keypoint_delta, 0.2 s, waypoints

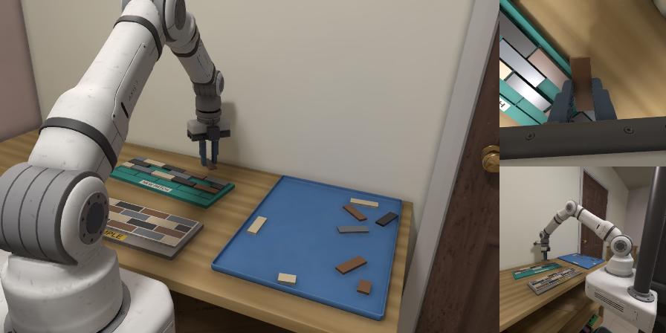R -98 489 1094, 0 100 0, 90 0 43, 21. Base. Camera 549, 2 42 91, 100 -4 0

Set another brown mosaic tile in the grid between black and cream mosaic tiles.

R452501508520501506479501494 B500500500
